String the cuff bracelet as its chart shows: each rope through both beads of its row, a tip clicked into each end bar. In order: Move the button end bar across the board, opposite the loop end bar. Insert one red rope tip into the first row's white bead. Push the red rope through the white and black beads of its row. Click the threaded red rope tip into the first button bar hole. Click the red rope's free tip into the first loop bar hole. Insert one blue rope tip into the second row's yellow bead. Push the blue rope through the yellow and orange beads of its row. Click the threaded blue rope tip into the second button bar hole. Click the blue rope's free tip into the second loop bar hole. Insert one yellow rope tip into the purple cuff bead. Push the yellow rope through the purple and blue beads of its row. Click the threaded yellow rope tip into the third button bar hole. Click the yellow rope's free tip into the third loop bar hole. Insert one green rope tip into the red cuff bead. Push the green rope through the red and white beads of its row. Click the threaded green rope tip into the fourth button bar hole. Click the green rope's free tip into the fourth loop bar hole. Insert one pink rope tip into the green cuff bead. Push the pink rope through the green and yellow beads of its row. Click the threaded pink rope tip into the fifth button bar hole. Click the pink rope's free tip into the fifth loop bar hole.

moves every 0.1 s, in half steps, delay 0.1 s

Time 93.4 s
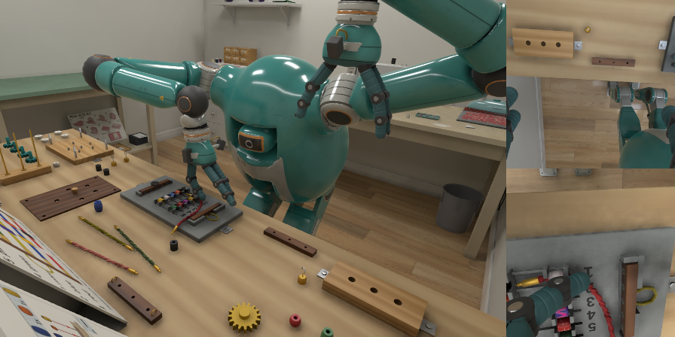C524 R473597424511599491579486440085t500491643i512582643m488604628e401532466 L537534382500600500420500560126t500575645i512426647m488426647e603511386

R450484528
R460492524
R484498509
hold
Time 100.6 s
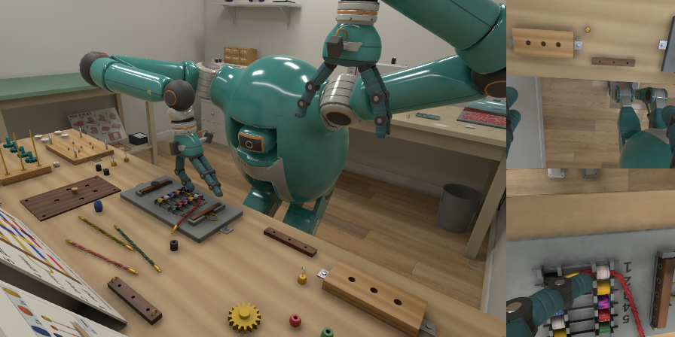C524 R465598431512599492579486440085t500491642i512582643m488604628e395533474 L537534382500600500420500560126t500575645i512426647m488426647e603511386

R497512503
R491506508t500500501
R490506510t500501498
R488502508t500501496
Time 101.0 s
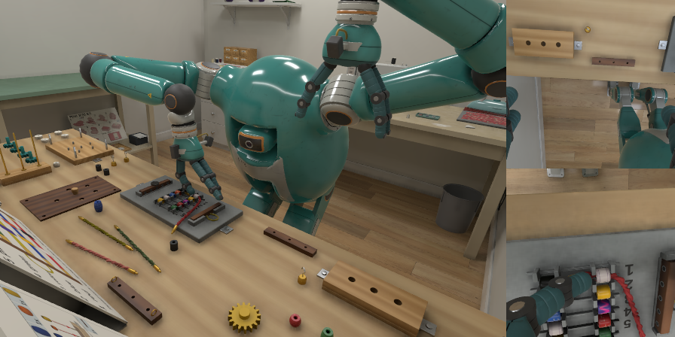C524 R464599431512599492579486440082t500494642i512582643m488604628e394533476 L537534383500600500420500560126t500575645i512426647m488426647e603511386

R493488504t500497497
R500472500t500498498
R503472492t500498502
R503482483t500498504
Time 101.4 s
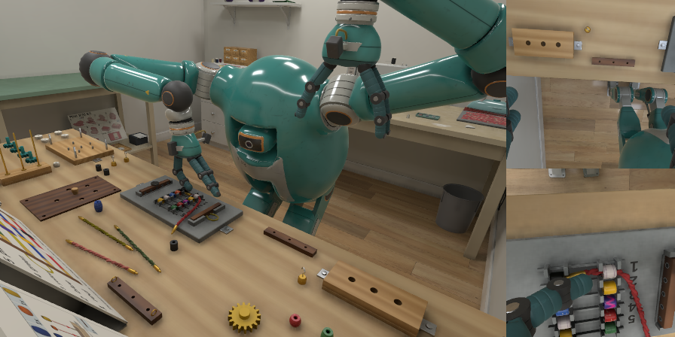C524 R463596432512599492579486440084t500492639i512582643m488604628e394531477 L537534383500600500420500560126t500575645i512426647m488426647e603511386

R502492487t500498505
Rt500498503
hold
hold
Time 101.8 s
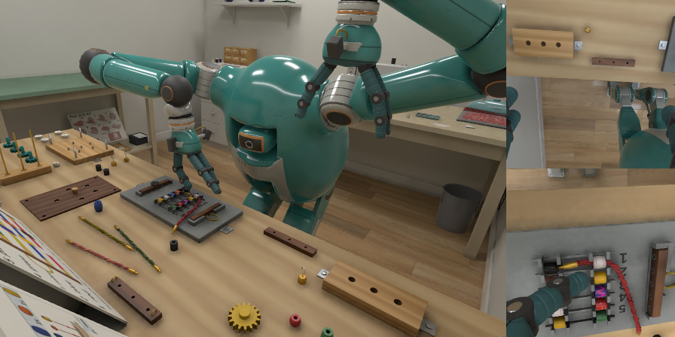C524 R464594430512599492579486440086t500489644i512582643m488604628e395531476 L537534383500600500420500560126t500575645i512426647m488426647e603511386

Rt500501500
R501502501
R506510503
R510520505500500503500
R508524503
R504522502
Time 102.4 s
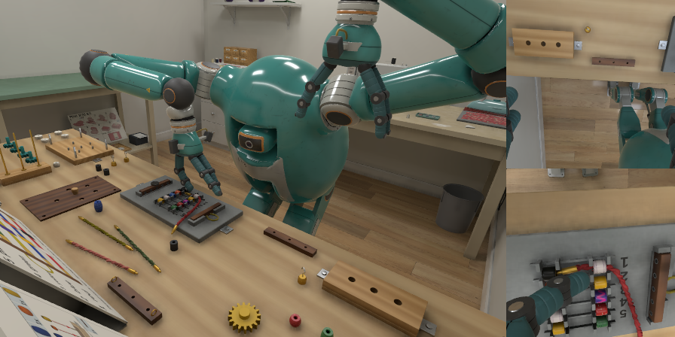C524 R465597430511599492579487440085t500490644i512582643m488604628e395532474 L537534383500600500420500560126t500575645i512426647m488426647e603511386

R496514504
R491506508
R490504510t500499500
R490500507t500500498
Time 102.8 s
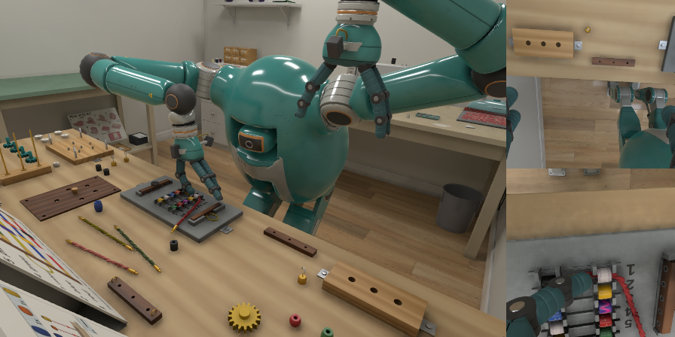C524 R464599431510599492579487440083t500493642i512582643m488604628e394533475 L537534383500600500420500560126t500575645i512426647m488426647e603511386

R494490503t500498497
R501480499t500497497
R510484493t500499501
R514500489t500499503
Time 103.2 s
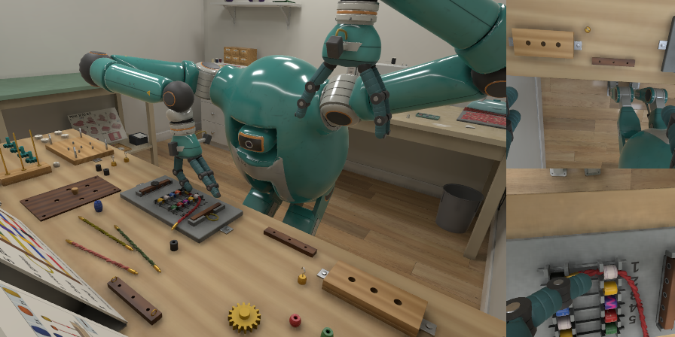C524 R464597432511599492579487440085t500491639i512582643m488604628e394532475 L537534383500600500420500560126t500575645i512426647m488426647e603511386

R509512492t500499504
R503518497e503502494
R496514504e498500504
R490506507 Le500502500
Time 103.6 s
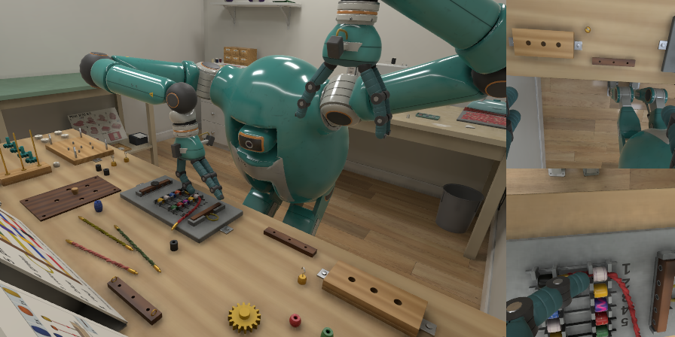C524 R465599430510599492579487440085t500491643i512582643m488604628e395532474 L537534382500600500420500560126t500575645i512426647m488426647e603511386

R488504508
R491500508
R496484504t500497502
R500472500t500498501
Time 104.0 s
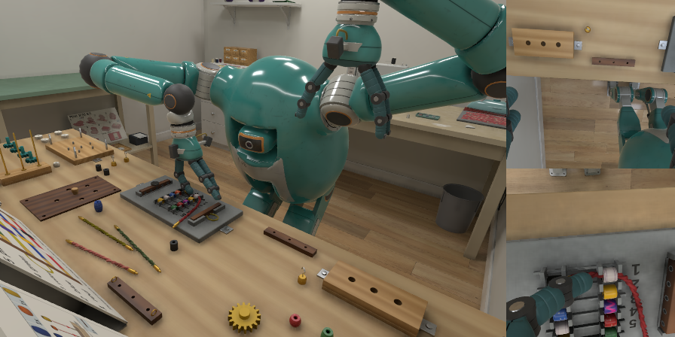C524 R463599432511599492579487440084t500492643i512582643m488604628e394533476 L537534382500600500420500560126t500575645i512426647m488426647e603512386

R502474490
R502482484
R503490489
hold
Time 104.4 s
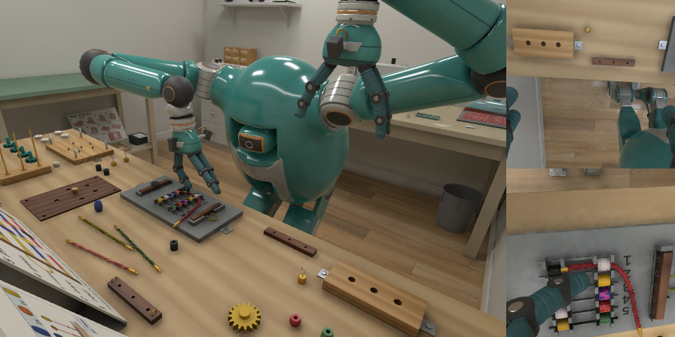C524 R464594430511599492579487440085t500491644i512582643m488604628e395530475 L537534382500600500420500560126t500575645i512426647m488426647e603512386

hold
hold
R504514502499500499500e500500500
R510524505
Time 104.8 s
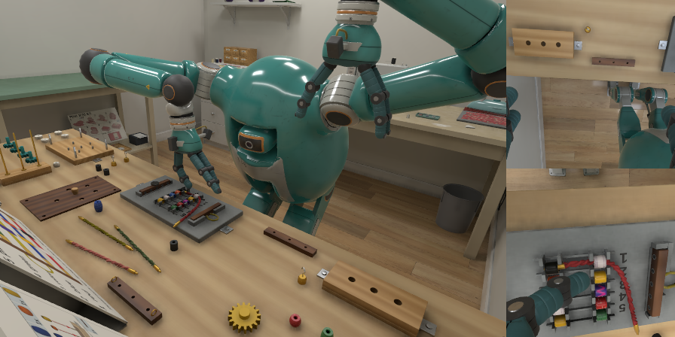C524 R464595430511599491579486440085t500491643i512582643m488604628e395530475 L537534383500600500420500560126t500575645i512426647m488426647e603512386

R508524503
R503520503
R496514504501500499500
R491506505
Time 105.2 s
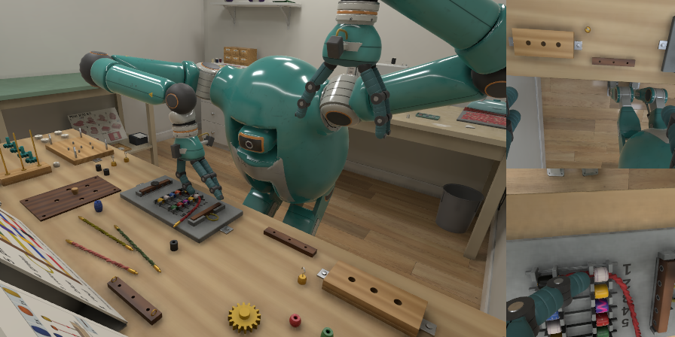C524 R465599431511599492579486440084t500492643i512582643m488604628e395533475 L537534382500600500420500560126t500575645i512426647m488426647e603512386

R488502508
R488500508
R496490504
R503482500t500499500
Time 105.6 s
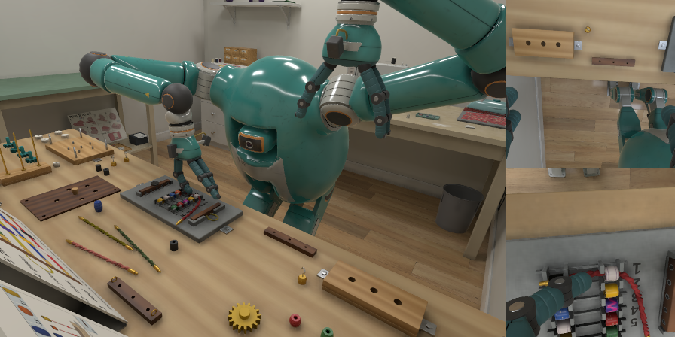C524 R463599432512599492579486440084t500491643i512582643m488604628e393532477 L537534383500600500420500560126t500575645i512426647m488426647e603512386

R510486493
R514500489t500499500
R510510490t500499501
R502516496
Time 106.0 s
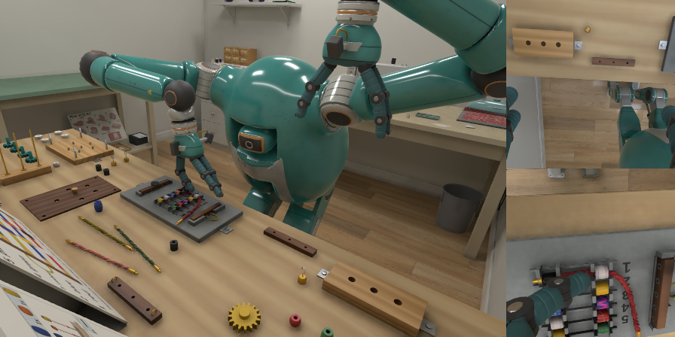C524 R465598430512599492579486440085t500491643i512582643m488604628e395532474 L537534382500600500420500560126t500575645i512426647m488426647e603512386

R496512504
R491506508
R488504508
R490500507
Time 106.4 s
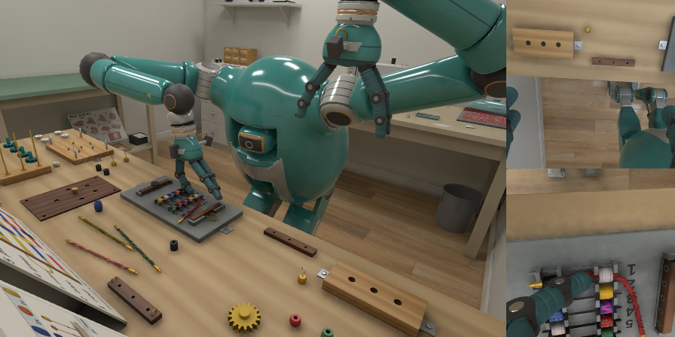C524 R464599431512599492579486440083t500492643i512582643m488604628e394533476 L537534383500600500420500560126t500575645i512426647m488426647e603512386

R496490504t500498501
R503482500
R510488493t500499500
R514500489
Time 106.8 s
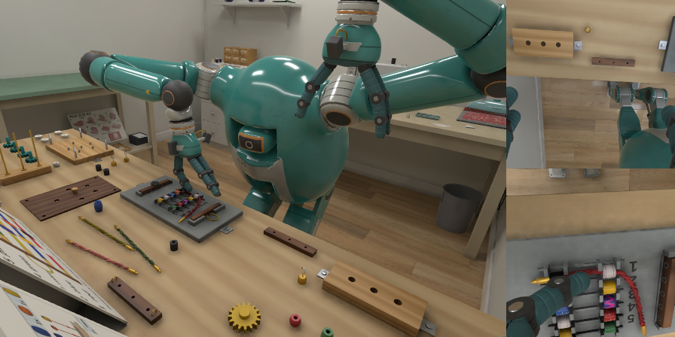C524 R464597431512599492579486440085t500491643i512582643m488604628e394532476 L537534383500600500420500560126t500575645i512426647m488426647e603512386

R509510492
R502514496
R496512504
R491506508
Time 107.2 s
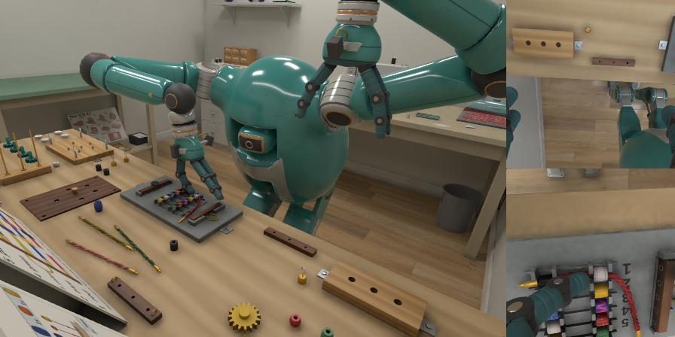C524 R465599431512599492579486440085t500491643i512582643m488604628e395533475 L537534382500600500420500560126t500575645i512426647m488426647e603512386

R488502508
R490500507
R496490504
R501482499t500499500
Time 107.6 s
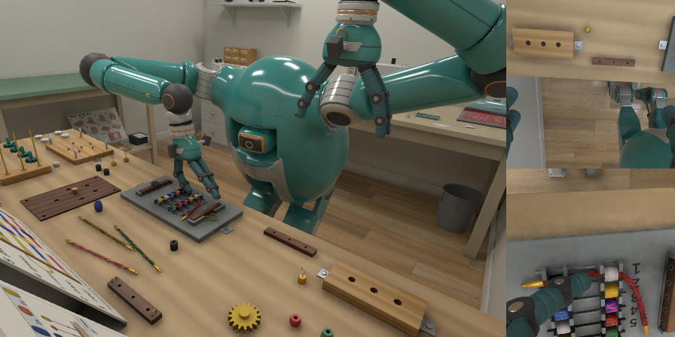C524 R463599432512599492579486440085t500491643i512582643m488604628e393533477 L537534382500600500420500560126t500575645i512426647m488426647e603512386

R510486493e506486492
R514500489t500500501e509496483
R509512492e507504487 Le500500500
R501516499t500499501
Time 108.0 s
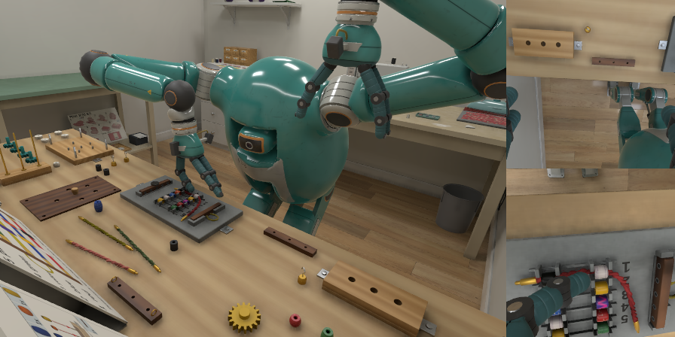C524 R465598431512599492579486440085t500491644i512582643m488604628e395532474 L537534382500600500420500560126t500575645i512426647m488426647e603512386

R497510503
R493508507
R488502508 L500500500
R488500508t500499501
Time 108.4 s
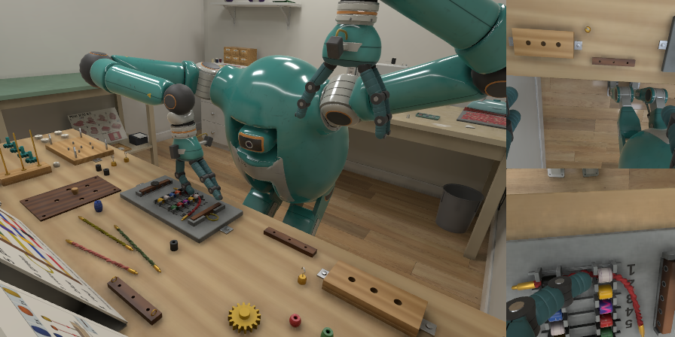C524 R464599431512599492579486440084t500492643i512582643m488604628e394533476 L537534382500600500420500560126t500575645i512426647m488426647e603511386

R494490505
R503482500t500499500
R510488493
R514500489t500499500
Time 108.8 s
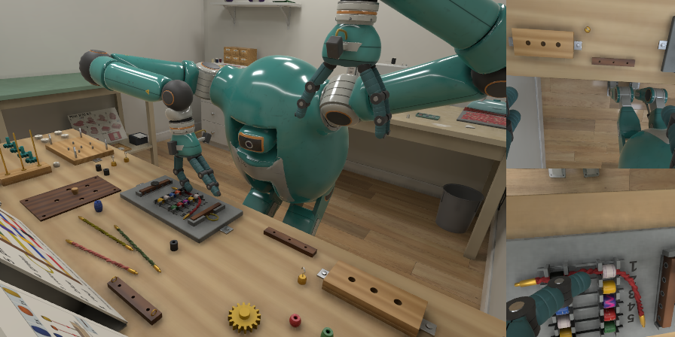C524 R464597431512599492579486440085t500491643i512582643m488604628e394532476 L537534383500600500420500560126t500575645i512426647m488426647e603511386

R509510492
R502516496
R496512504
R491504508
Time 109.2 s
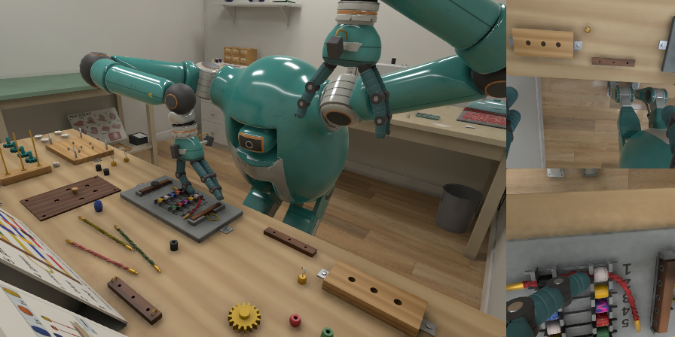C524 R465599431512599492579486440085t500491643i512582643m488604628e395533475 L537534383500600500420500560126t500575645i512426647m488426647e603511386

R488502508
R490500507
R496488504
R499474501t500500499
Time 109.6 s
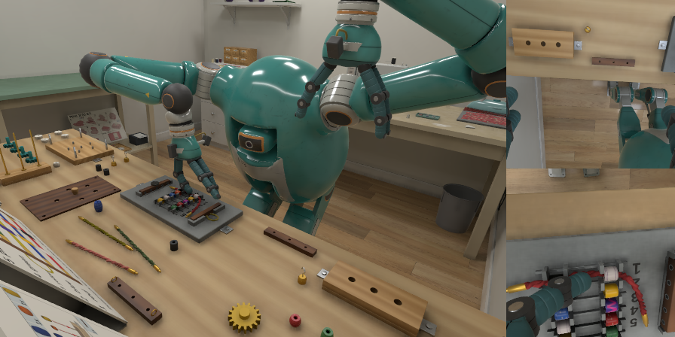C524 R463598432512599492579486440085t500491643i512582643m488604628e393533477 L537534383500600500420500560126t500575645i512426647m488426647e603511386

R484468504t500500499
R469472510t500499500
R476484509t500499501
hold
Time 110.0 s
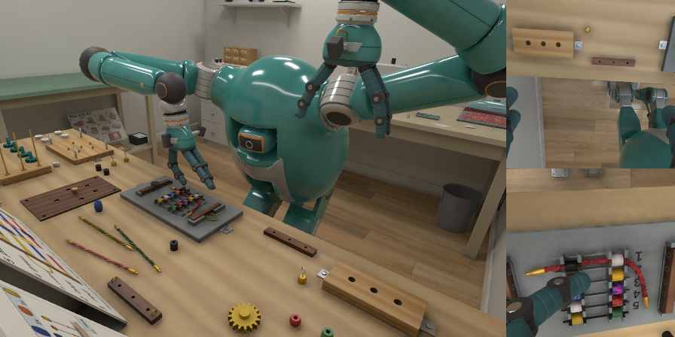C524 R459593434512599492579486440085t500491643i512582643m488604628e391530482 L537534383500600500420500560126t500575645i512426647m488426647e603511386

Rt500499501
R500500500
hold
hold
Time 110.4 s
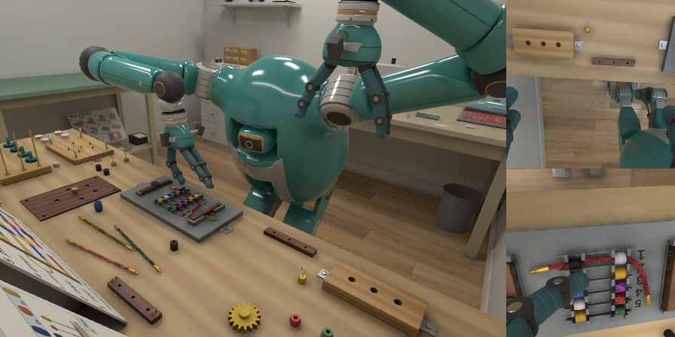C524 R459593434512599492579486440086t500490644i512582643m488604628e391530482 L537534383500600500420500560126t500575645i512426647m488426647e603511386

hold
hold
Rt500501500
hold
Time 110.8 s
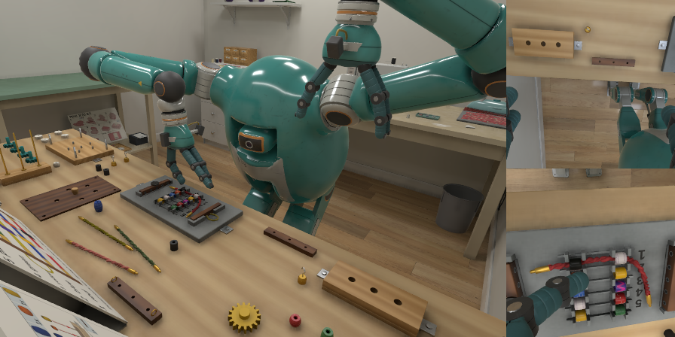C524 R459593434512599492579486440086t500490644i512582643m488604628e391530482 L537534383500600500420500560126t500575645i512426647m488426647e603511386

hold
hold
hold
hold
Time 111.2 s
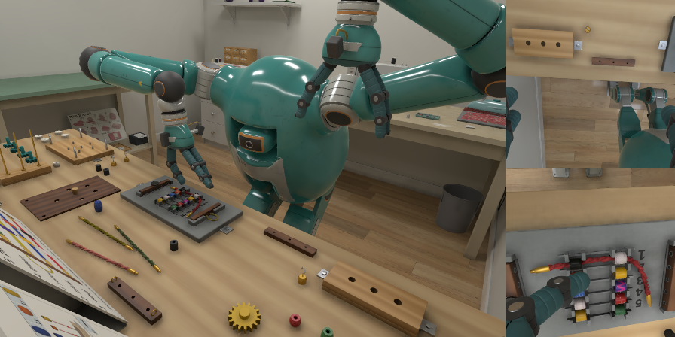C524 R459593434512599492579486440085t500491644i512582643m488604628e391530482 L537534383500600500420500560126t500575645i512426647m488426647e603511386

hold
hold
Rt500503500i500492503
Ri500487505
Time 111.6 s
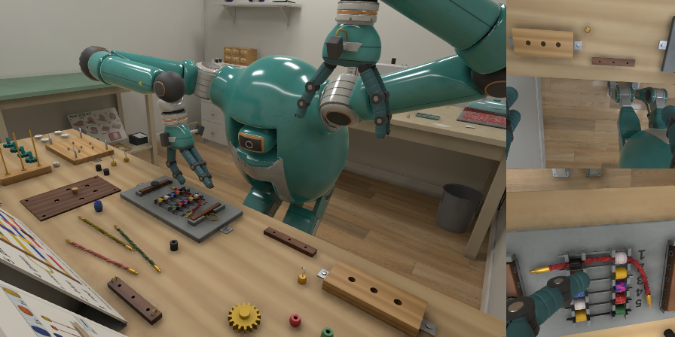C524 R459593434512599492579486440084t500491644i512581644m488604628e391530482 L537534383500600500420500560126t500575645i512426647m488426647e603511386

Ri500476508
Ri500476506
Ri500476505
Ri500476502
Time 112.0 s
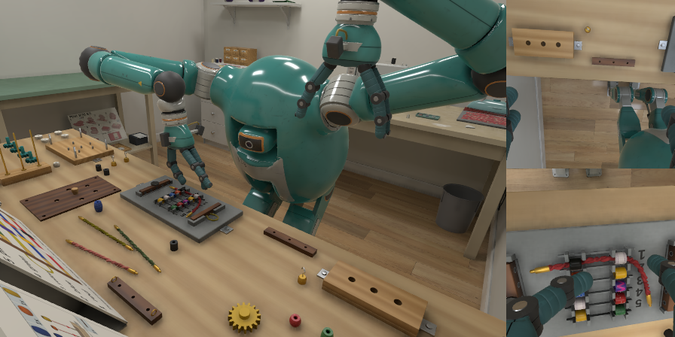C524 R459593434512599492579486440068t500493644i512554651m488604628e391530482 L537534383500600500420500560126t500575645i512426647m488426647e603511386

Rt500499501i500476501
Ri500476499
Rt500498502i500476497
Rt500498501i500477495
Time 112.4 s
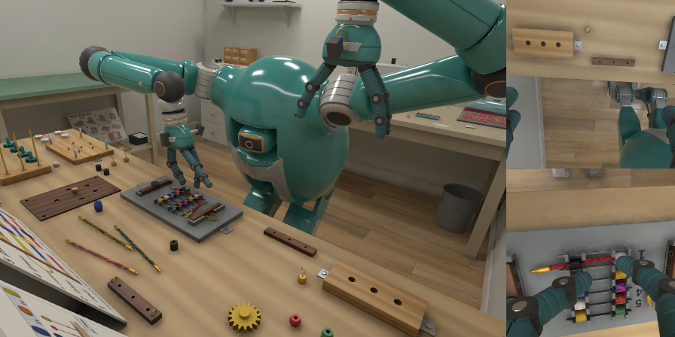C524 R459593434512599492579486440055t500492645i512525652m488604628e391530482 L537534383500600500420500560126t500575645i512426647m488426647e603511386

Ri500483495
hold
R499500501500506500500
R496500507500536500500e498484510
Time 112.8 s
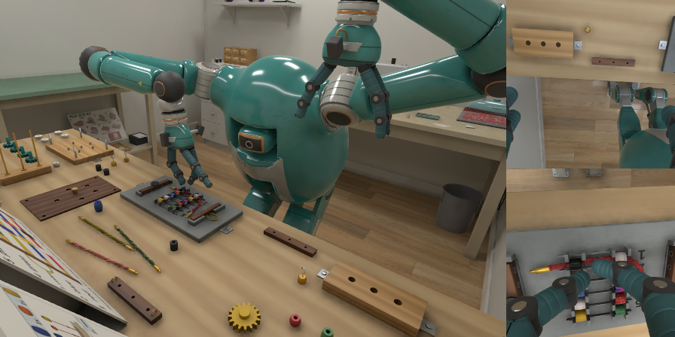C524 R459593434512599492578486439048t500491645i512509647m488604628e391530482 L537534383500600500420500560126t500575645i512426647m488426647e603511386

R491500514501570501500
R490498518503586500500
R490498518503588500500
R488500519503590500500
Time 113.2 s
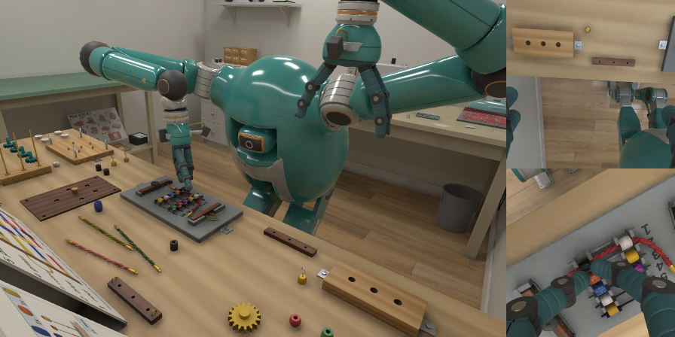C524 R456593437505599488531487406048t500491645i512508647m488604628e391526485 L537534383500600500420500560126t500575645i512426647m488426647e603511386

R488500517501590501500
R488500517501590501500e504486499
R490500518503588500500e504484499
R490500518501588499500e506484500
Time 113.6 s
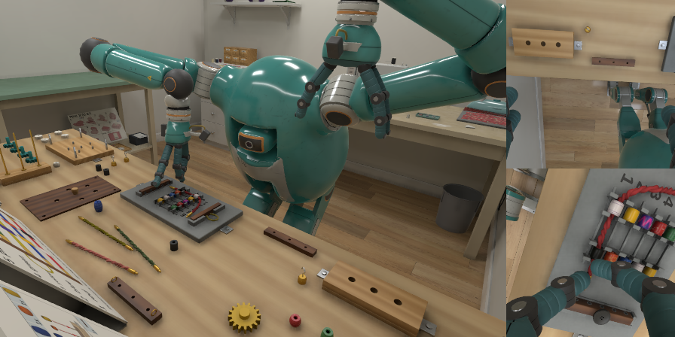C524 R454593441497599489465489407048t500491645i512508647m488604628e392523485 L537534383500600500420500560126t500575645i512426647m488426647e603511386

R490500518501590499500
R488500517500590500500
R488500517500588500500
R490500518500588500500
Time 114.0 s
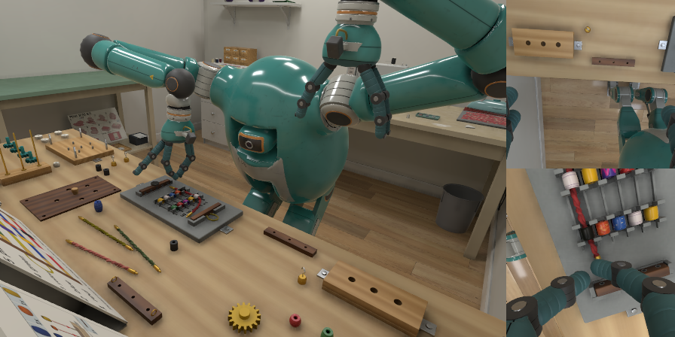C524 R451593445491599494415490449048t500491645i512508647m488604628e392522485 L537534383500600500420500560126t500575645i512426647m488426647e603512386

R490500515500584500500e501488504
R494500508500552500500
R497500503500518500500
hold
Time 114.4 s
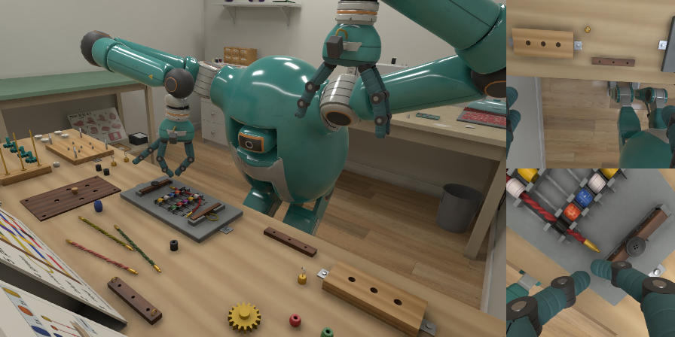C524 R449593447490599498401490486048t500491645i512508647m488604628e392520486 L537534383500600500420500560126t500575645i512426647m488426647e603512386

R500500500
R502502496
R505518482500492500500
R505534470503488500500
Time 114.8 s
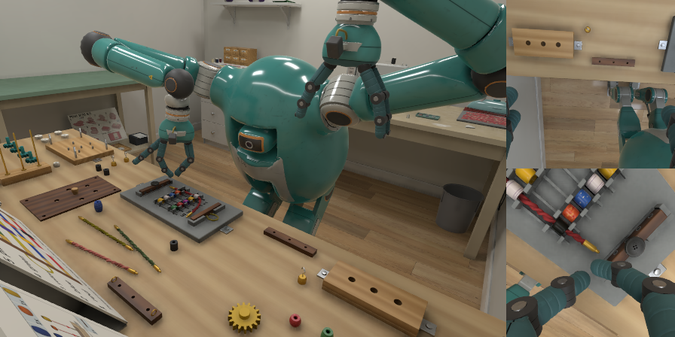C524 R450594446490599498402490484048t500491645i512508647m488604628e392521484 L537534383500600500420500560126t500575645i512426647m488426647e603512386

R504532475503490500500
R502522487500494500500
R502516496
R500512500
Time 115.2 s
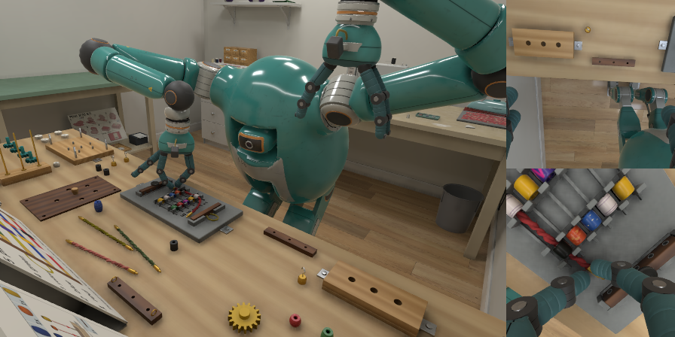C524 R450600442490599498403490479048t500491645i512508647m488604628e393525480 L537534383500600500420500560126t500575645i512426647m488426647e603512386

R500508500
Rt500501499
Rt500502499
Rt500503498
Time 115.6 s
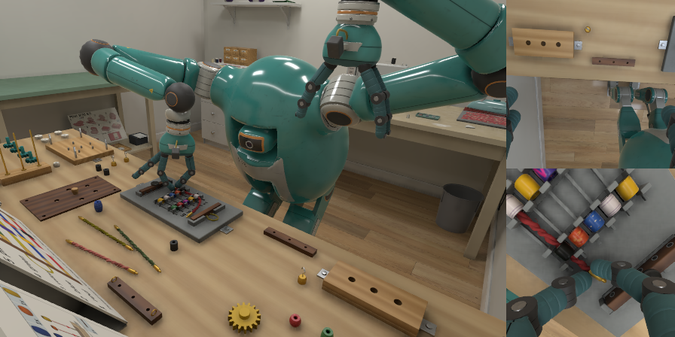C524 R451600442490599498403490479046t500493644i512508646m488604628e393526480 L537534383500600500420500560126t500575645i512426647m488426647e603512386

Rt500503498
Rt500503498
Ri500501501
Rt500507496i500494497
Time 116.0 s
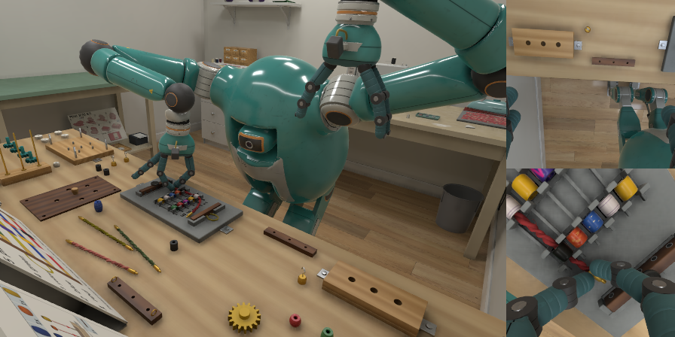C524 R450600442490599498403489479043t500495642i512507646m488604628e393526480 L537534383500600500420500560126t500575645i512426647m488426647e603512386

Rt500511495i500490494
Rt500513493i500488493
R500502500t500515491i500485491
Rt500515490i500482490
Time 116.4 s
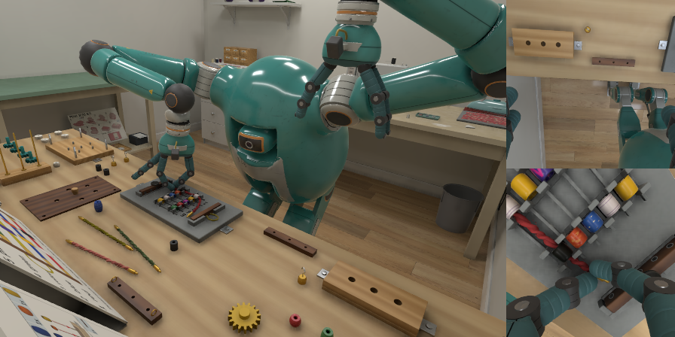C524 R450601442490599498403490479040t500498641i512507644m488604628e393526480 L537534383500600500420500560126t500575645i512426647m488426647e603512386

Ri500480489
hold
hold
hold
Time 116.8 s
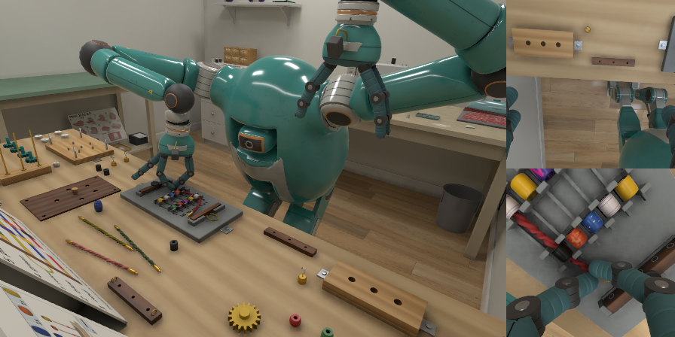C524 R450601442490599498403490479040t500498641i512507644m488604628e393526480 L537534383500600500420500560126t500575645i512426647m488426647e603512386

hold
hold
hold
hold
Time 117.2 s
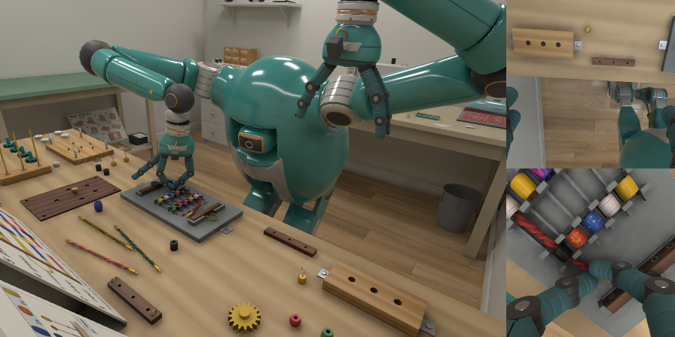C524 R450601442490599498403490479040t500498641i512507644m488604628e393526480 L537534383500600500420500560126t500575645i512426647m488426647e603512386

Rt500518486i500485491
hold
Ri500484491
Ri500483491
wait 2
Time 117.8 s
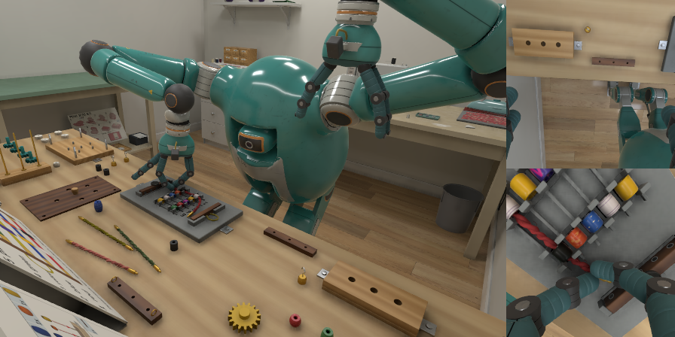C524 R450601442490599498403490479040t500499641i512508644m488604628e393526480 L537534383500600500420500560126t500575645i512426647m488426647e603512386

hold
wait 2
R500498503500508500500
R501496507500516500500
R500496508500520500500
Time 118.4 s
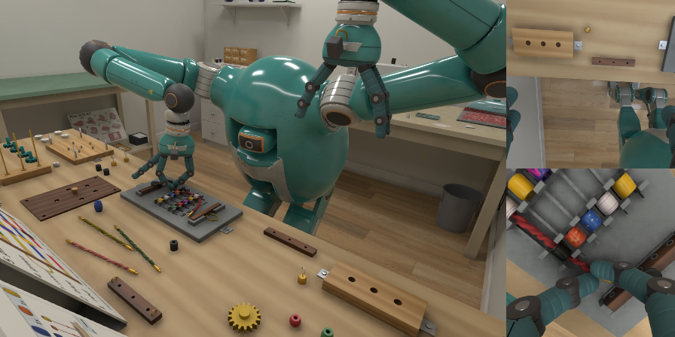C524 R450600443490599499402490485040t500499641i512508643m488604628e393526480 L537534383500600500420500560126t500575645i512426647m488426647e603512386

R501496507500518500500
R501498504500512500500
hold
hold
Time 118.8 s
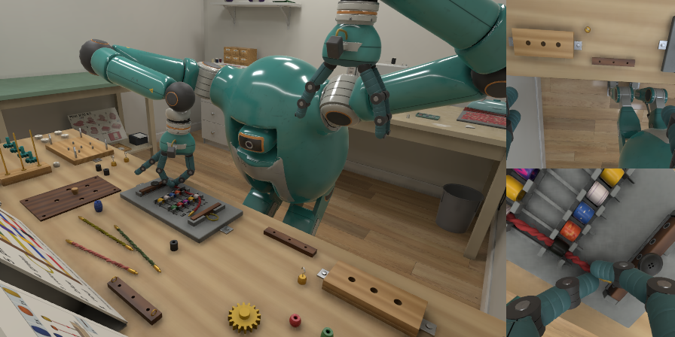C524 R451600444490599500401490494040t500499641i512508643m488604628e393525480 L537534383500600500420500560126t500575645i512426647m488426647e603512386

hold
hold
hold
R497500503496500496500
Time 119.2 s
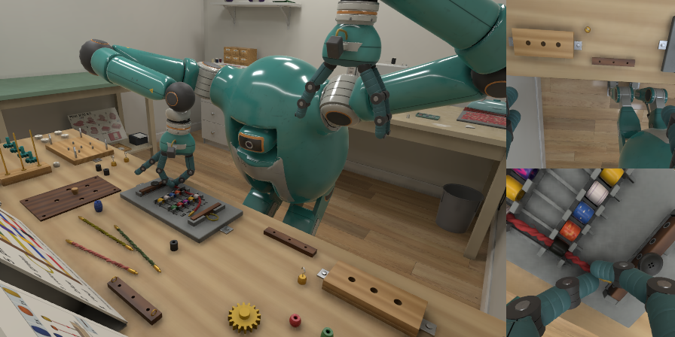C524 R450600444490599500401490494040t500499641i512508643m488604628e393525480 L537534383500600500420500560126t500575645i512426647m488426647e603512386

R493500507492502494500
R493500507
R496500504499500499500
R496500501
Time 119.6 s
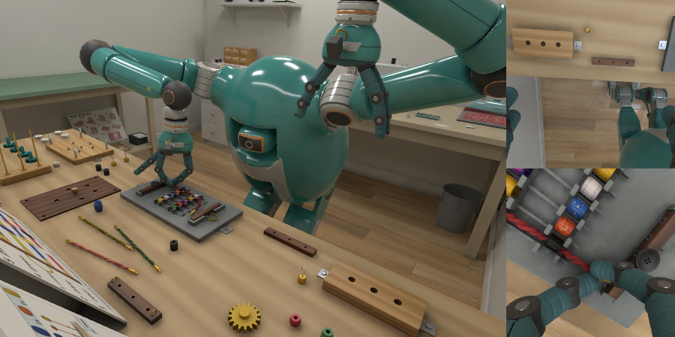C524 R449600445493600496400492495040t500499641i512508643m488604628e391526485 L537534383500600500420500560126t500575645i512426647m488426647e603512386

R494500503
R494500503
R493500501
R491500503
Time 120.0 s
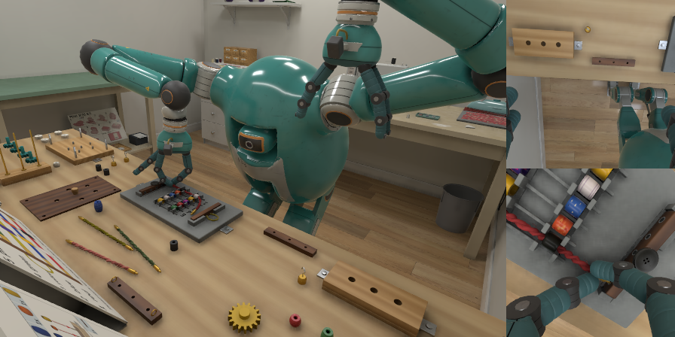C524 R449600445493600496400493495040t500498641i512508643m488604628e391526486 L537534382500600500420500560126t500575645i512426647m488426647e603512386

R490500504
R490500504
R491502505
R490502507
